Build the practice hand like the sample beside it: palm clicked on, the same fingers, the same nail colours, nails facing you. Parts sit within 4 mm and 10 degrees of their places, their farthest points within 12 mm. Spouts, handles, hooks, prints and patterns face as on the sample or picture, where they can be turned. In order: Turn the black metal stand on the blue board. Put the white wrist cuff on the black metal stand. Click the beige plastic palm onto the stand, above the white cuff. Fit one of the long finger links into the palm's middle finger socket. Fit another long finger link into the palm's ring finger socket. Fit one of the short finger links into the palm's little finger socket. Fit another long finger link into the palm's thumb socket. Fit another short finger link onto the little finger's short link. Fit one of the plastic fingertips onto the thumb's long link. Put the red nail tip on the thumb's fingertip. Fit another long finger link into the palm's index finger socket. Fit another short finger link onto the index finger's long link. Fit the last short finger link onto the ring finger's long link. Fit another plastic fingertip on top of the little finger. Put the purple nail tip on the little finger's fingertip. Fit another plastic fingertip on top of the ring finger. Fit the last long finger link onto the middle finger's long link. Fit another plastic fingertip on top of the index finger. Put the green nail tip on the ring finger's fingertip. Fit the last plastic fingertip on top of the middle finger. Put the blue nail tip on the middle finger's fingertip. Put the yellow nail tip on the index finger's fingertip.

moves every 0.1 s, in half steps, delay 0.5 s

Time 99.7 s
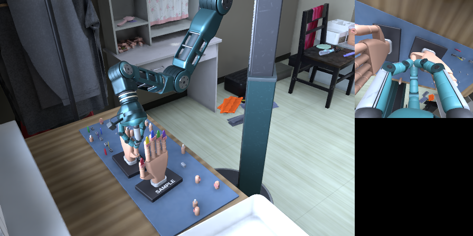C532 R459660466499600500458500591003t500490653i508505652m492505653e494629524

R502542498
hold
hold
R502518500t500505498i494497497m507496497
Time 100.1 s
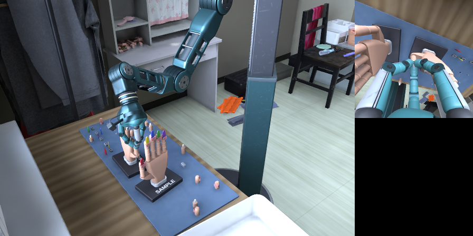C532 R459660466499600499458500591003t500490653i508505652m492505652e494629524

R502502500t500501500i499500500m501500500
R500500500t500499500i501500500m499501500
R500496500t500498500i501501500m498501500
R502480500t500497500i502501500
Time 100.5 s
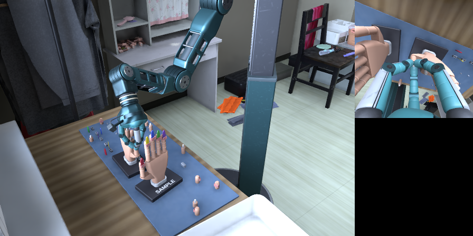C532 R459661465498600499458500591003t500490653i508505652m492505652e495629524

R498460498498502500500t500497499i502501499m498501499
R478452490500508500500t500494500i506504500m495503500
R453458489500516500500t500495500m495503500
R426474509500528500500t500497500
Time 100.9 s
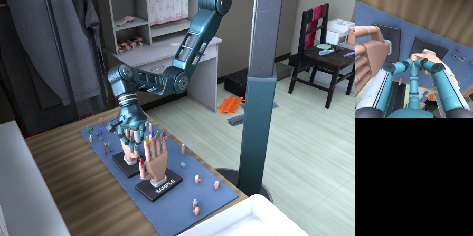C532 R459661465500600501458499591005t500489653i509505653m491505653e494629524

R410492530500536500500m498501500
R405502543500540500500
R406508549500542500500
R411514556498542500500
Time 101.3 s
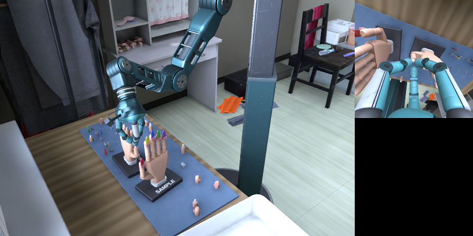C532 R457654464500600500460500592012t500485653i512507652m488507652e492626522

R419522563498540502500
R428528569500540502500
R436536576500540502500
R445542580500540502500
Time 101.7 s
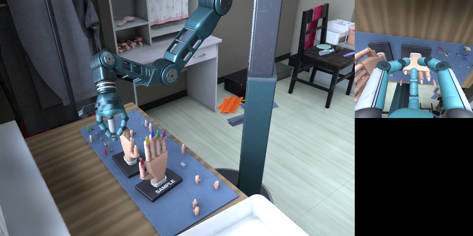C532 R439651469500600501484499599020t500482653i516509653m485509652e484620524

R453546583500540500500
R458548586500542500500
R461550583500540502500
R466546576500536502500
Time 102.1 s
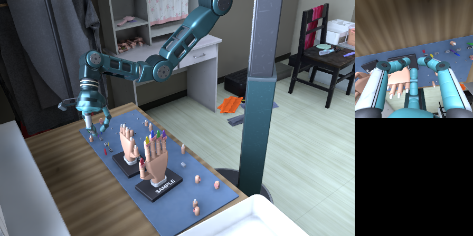C532 R422656483500600500515500599020t500482653i516509653m484509652e478620532

R472542565500530502500
R481538547500522500500
R488534531502514500500
R493524516
